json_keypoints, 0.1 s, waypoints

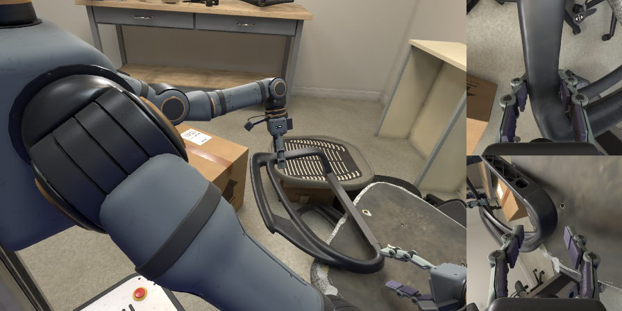R 517 -415 647, 22 76 -61, -23 -57 -79, 60. L 625 -10 652, -7 -36 -93, -63 -71 31, 37. Camera 13 -425 1166, 57 59 -57, 74 -67 5
{"right": {"points": [490.6, -505.9, 720.0, 525.9, -391.9, 678.2, 507.9, -437.2, 615.3]}, "left": {"points": [632.5, 32.2, 764.2, 606.5, -30.6, 661.2, 642.6, 9.7, 643.3]}}

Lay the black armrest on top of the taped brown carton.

{"right": {"points": [489.7, -506.0, 719.7, 524.9, -392.3, 677.3, 506.6, -437.7, 614.6]}, "left": {"points": [633.1, 31.6, 765.1, 609.7, -27.1, 660.3, 640.2, 6.9, 645.5]}}
